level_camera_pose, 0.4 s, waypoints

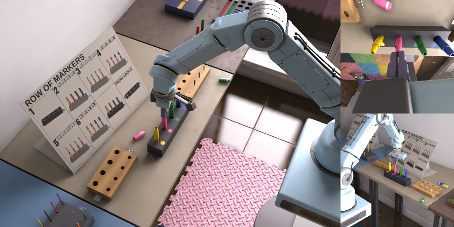R -16 1074 837, -4 100 -4, 24 5 97, 3. Base. Camera 1207, 0 79 61, 100 0 0
R496768459496600496524505597003 B500500500

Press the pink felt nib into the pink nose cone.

R496771459497600496524504597000
